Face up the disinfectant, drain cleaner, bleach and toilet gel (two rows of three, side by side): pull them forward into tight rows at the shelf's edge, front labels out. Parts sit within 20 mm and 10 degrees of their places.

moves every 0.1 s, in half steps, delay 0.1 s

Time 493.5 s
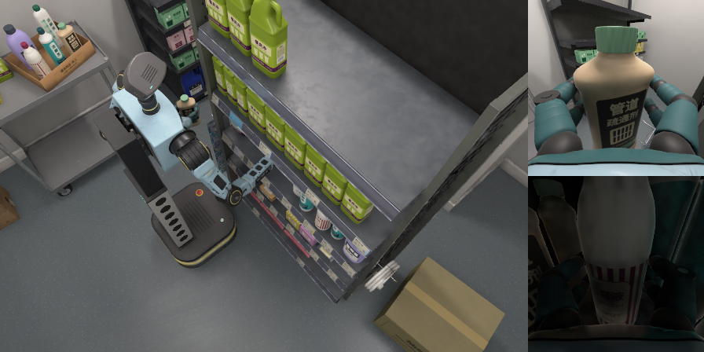C562 R555886472598500481481500402063t519462631i519541631m481541631r481461631e451870427 L394878553512500599599500488079t519548631i519453631m481453631r481547631e314862509

R496494501500500500500 Li498539494m498540494r498463494
R496492501 Li498539495m498540495r498463494
Li498539495m498539495r498463494
Li498539495m498540495r498463494
Li498539495m498540495r498463494
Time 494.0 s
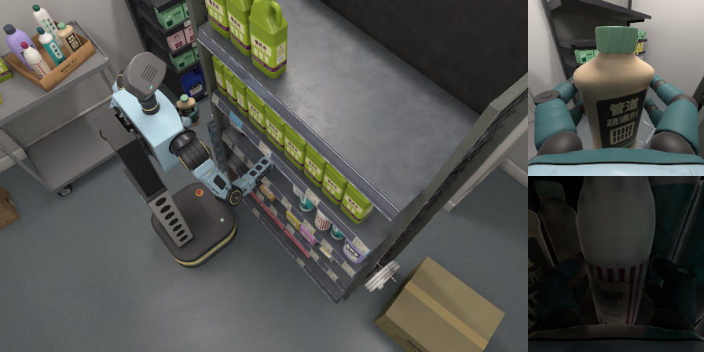C562 R555886473598500481481500402063t519462631i519541631m481541631r481461631e451870427 L394878553512500599599500488079t519548631i519453631m481453631r481547631e314862509

Li498539494m498540494r498463494
Li498539494m498540494r498463494
R496494501 Li498539494m498540494r498463494
Li498539495m498540495r498463494
Li498539495m498540495r498463494
Li498539494m498540494r498463494
Li498539494m498540494r498463494
Li498539494m498540494r498463494
Li498539495m498540495r498463494
R492496502500498500500e504496491 Li498539495m498540495r498463494
R483496506500492500500 Li498539494m498540494r498463494
R469496508500484500500 Li498539494m498540494r498463494
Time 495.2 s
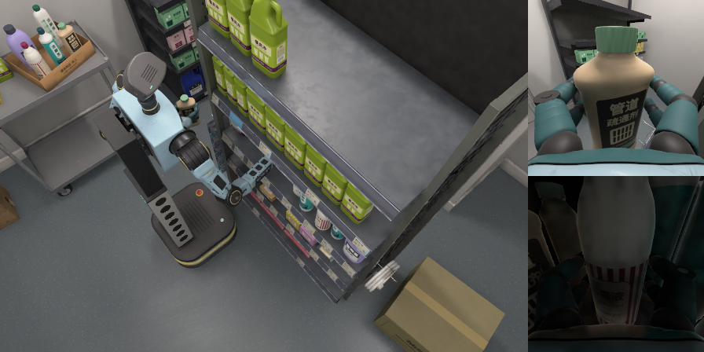C562 R554886473598500481481500402063t519462631i519541631m481541631r481461631e451870426 L394878553512500599599500488079t519548631i519453631m481453631r481547631e314862509

R456494513500474500500 Li498539494m498540494r498463494
R443494520500466500500 Li498539495m498540495r498463494
R432494524500458500500 Li498539495m498540495r498463494
R424496528500454498500 Li498539494m498540494r498463494
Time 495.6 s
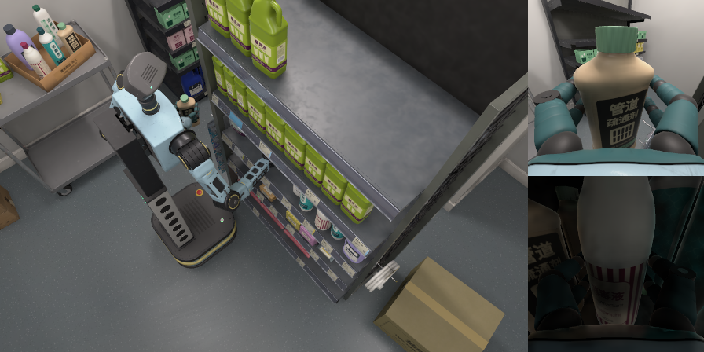C562 R549885475600501493493500400063t519462631i519541631m481541631r481461631e449869419 L394878553512500599599500488079t519548631i519453631m481453631r481547631e314862509

R420496529500450498500 Li498539494m498540494r498463494
R419496531500450500500 Li498539494m498540494r498463494
R419496531500450500500 Li498539494m498540494r498463494
R419496533500450500500e505454434 Li498539495m498540495r498463494
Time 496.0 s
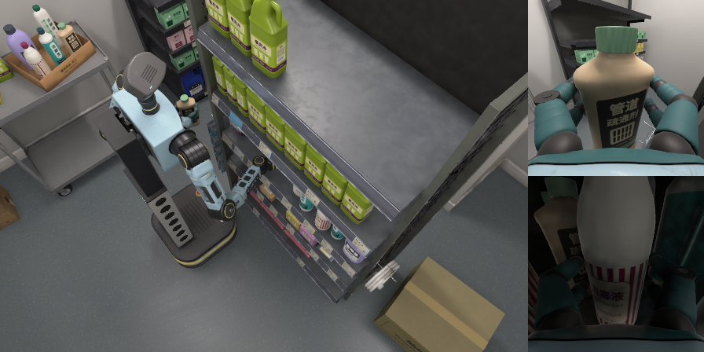C562 R537885480598500519519500402063t519462631i519541631m481541631r481461631e445865406 L394878553512500599599500488079t519548631i519453631m481453631r481547631e314862509

R421496533500450500500 Li498539495m498540495r498463494
R421498533500450500500 Li498539494m498540494r498463494
R423498532500450500500 Li498539494m498540494r498464494
R425498534500450500500 Li498539494m498540494r498464494
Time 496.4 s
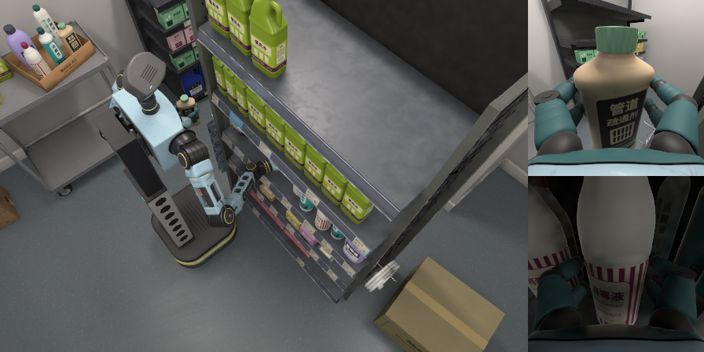C562 R525885486589500545545500411063t519462631i519541631m481541631r481461631e446858396 L394878553512500599599500488079t519548631i519453631m481453631r481547631e314862509

R428496535500450498500 Li498539494m498540494r498463494
R434496538500450498500 Li498539494m498539494r498463494
R441496541500452500500 Li498539494m498539494r498463494
R451496541500456500500 Li498539494m498540494r498463494
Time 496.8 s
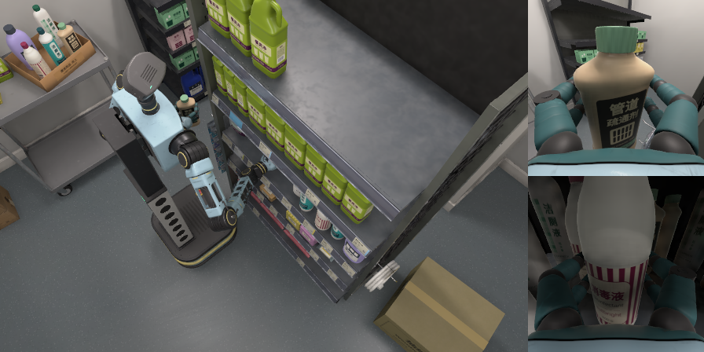C562 R513885492574500567567500426063t519462631i519541631m481541631r481461631e449851391 L394878553512500599599500488079t519548631i519453631m481453631r481547631e314862509

R463498540500462500500 Li498539494m498539494r498464494
R477496537500470500500 Li498539494m498539494r498463494
R486496533500478500500 Li498539494m498539494r498463494
R493500524500484498500 Li498539494m498539494r498463494
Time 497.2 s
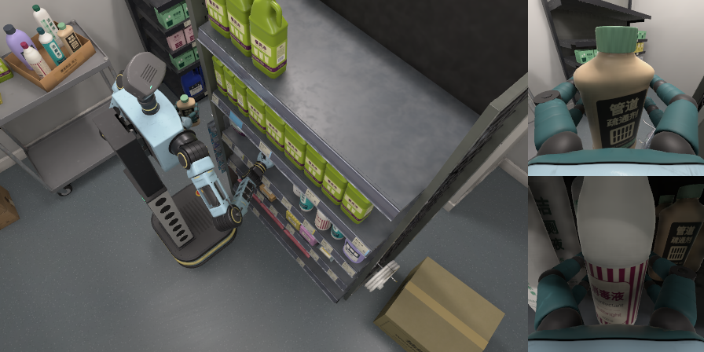C562 R506885499558500582582501442063t519462631i519541631m481541631r481461631e454847391 L394878553512500599599500488079t519548631i519453631m481453631r481547631e314862509

R495508515 Li498539494m498539494r498464494
R497512507t500512499i500480498m500480498r500519497 Li498539494m498539494r498464494
Rt499500500i500499500m500499500r500499500 Li498539494m498539494r498463494
R498502500t500498500i500502500m500502500r500498500 Li498539494m498539494r498463494
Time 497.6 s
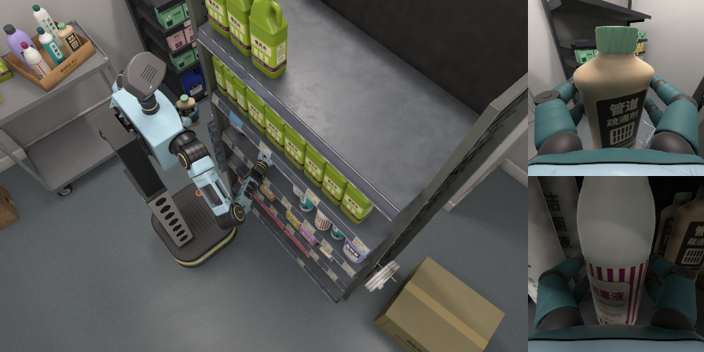C562 R505887502552500585585500448063t519461631i519541631m481541631r481461631e456848393 L394878553512500599599500488079t519548631i519453631m481453631r481547631e314862509

Rt500496500i500504500m500504500r500496500 Li498539494m498539494r498463494
Rt501490500i500510500m500510500r500490500 Li498539494m498539494r498463494
Rt500487500i500513500m500513500r500487500 Li498539494m498539494r498463494
Rt500491500i500508500m500508500r500491500 Li498539494m498539494r498463494
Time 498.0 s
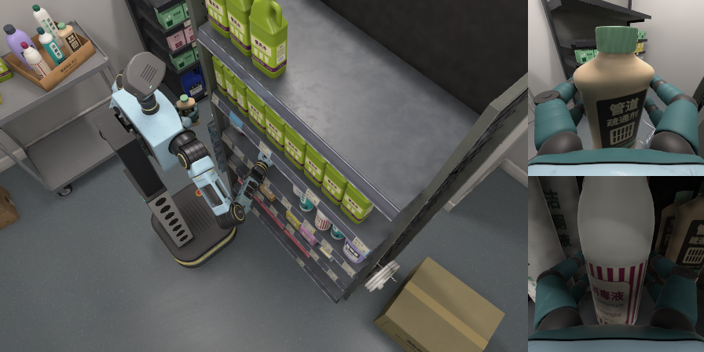C562 R505887502552499586586500448073t519456631i519545631m481546631r481456631e457848393 L394878553512500599599500488079t519548631i519453631m481453631r481547631e314861509

Rt500497500i500503500m500502500r500496500 Li498539494m498539494r498463494
Ri500499500 Li498539494m498539494r498463494
Li498539494m498539494r498463494
Li498539494m498539494r498463494
Li498539494m498539494r498463494
Li498539494m498539494r498463494
Li498539494m498539494r498463494
Li498539494m498539494r498463494
Li498539494m498539494r498463494
Li498539494m498539494r498463494
Li498539494m498539494r498463494
Li498539494m498539494r498463494
R500500500 Li498539494m498539494r498463494
Li498539494m498539494r498463494
Li498539494m498539494r498463494
Li498539494m498539494r498463494
Li498539494m498539494r498463494
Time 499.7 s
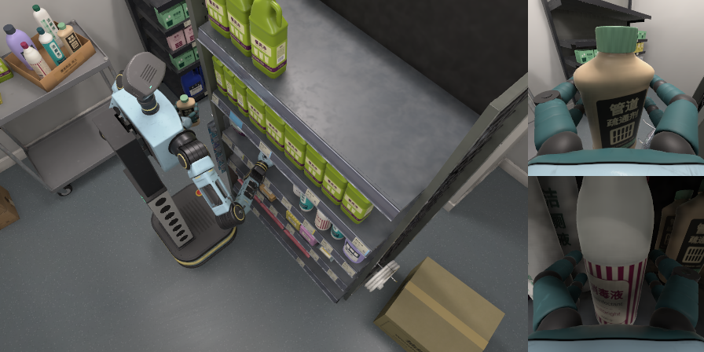C562 R505887502552500586586500448089t519448631i519552631m481552631r481448631e457848393 L394878553512500599599500488079t519548631i519453631m481453631r481547631e314862509

Li498539494m498539494r498463494
R497500496 Li498539494m498539494r498463494
R489498484500502500500 Li498539494m498539494r498463494
R481498467500504500500 Li498539494m498539494r498463494
R473498440500508500500 Li498539494m498539494r498463494
R475498417500512500500t500497500i500503500m500503500r500497500 Li498539494m498539494r498463494
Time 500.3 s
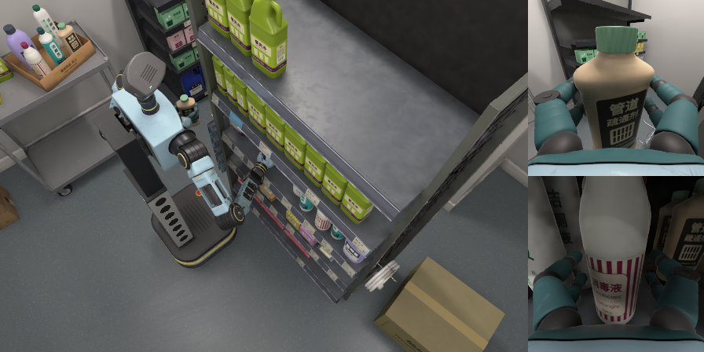C562 R504888499553500585585500447089t519448631i519552631m481552631r481448631e456847391 L394878553512500599599500488079t519548631i519453631m481453631r481547631e314862509

R501500398500518500500 Li498539494m498539494r498463494
R537498392500524500500t500495500i500505500m500506500r500494500e514436469 Li498539494m498539494r498463494
R577498409500528500500r500496500e515458485 Li498539494m498539494r498463494
R605498435500532500500e510490500 Li498539494m498539494r498463494
